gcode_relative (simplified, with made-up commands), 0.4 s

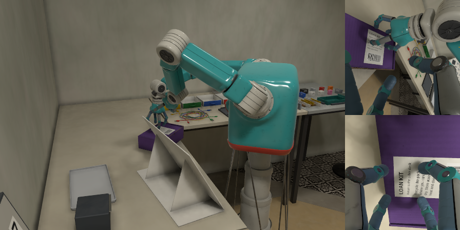R 567 -141 919, 7 -2 -100, -57 82 -6, 63, tips 0 -34 123, 37 0 124, 0 42 125, -34 0 123. L 459 -31 1079, 50 -72 -49, 56 -16 81, 30, tips 0 21 123, 96 0 109, 0 -22 123, -95 0 110. Base. Camera -53 1309 1538, 32 -88 -34, -94 -34 -1

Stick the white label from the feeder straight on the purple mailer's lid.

T1 G91 G1 X-32.4 Y7.1 Z-10.7 A0.3 B1.4 C0.0 S56.5
T1 M100 (index) -2.4 0.0 -0.6
T1 M100 (middle) 0.0 -5.1 -1.5
T2 G91 G1 X13.8 Y35.8 Z42.1 A-2.0 B-4.6 C-0.3 S30.6
